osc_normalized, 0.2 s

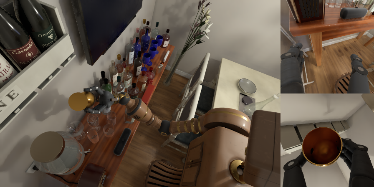R 722 -24 1374, 48 67 58, -41 75 -53, 66, tips 0 -49 145, 23 32 146, 0 35 146, -23 37 147. L 317 253 853, 76 -40 -51, -44 -90 4, 126, tips 0 76 145, 23 -74 147, 0 -74 147, -23 -74 147. Camera 440 209 2006, 11 -52 -85, -91 -39 12

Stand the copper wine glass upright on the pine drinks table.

[-0.045, 0.015, -0.090, -0.303, -0.217, -0.081, 0.19, 0.000, 0.000, 0.000, 0.000, 0.000, 0.000, 0.000, 0.000, 0.000, 0.000, 0.000, 0.000, 0.019, -0.015, -0.004, 0.000, 0.000, -0.005, -1.00, 0.000, 0.000, 0.000, 0.000, 0.000, 0.000, 0.000, 0.000, 0.000, 0.000, 0.000, 0.000]
